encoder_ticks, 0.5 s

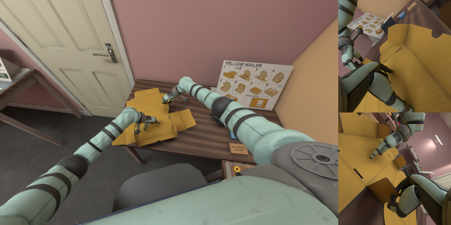R joints 56 23 -46 35 120 -69 -76, 582 -130 846, 18 9 -98, 2 100 10, 0, tips 15 32 90, 16 44 91, 5 37 60. L joints 38 17 -46 74 75 -66 -17, 450 -4 810, -1 1 -100, -27 96 1, 62, tips 13 11 102, 13 -91 103, 5 -37 63. Torso joints 333. Base. Head -14 52. Camera 86 -18 1453, 56 -15 -81, -24 -97 1
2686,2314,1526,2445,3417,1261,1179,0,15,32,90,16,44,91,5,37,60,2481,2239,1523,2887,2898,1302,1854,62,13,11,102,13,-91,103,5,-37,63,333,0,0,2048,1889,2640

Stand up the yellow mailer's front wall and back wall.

2602,2456,1461,2778,3332,1404,1303,0,17,47,81,19,29,81,5,37,56,2476,2235,1522,2868,2902,1313,1828,47,9,6,103,16,-90,103,5,-37,62,333,0,0,2048,1890,2640
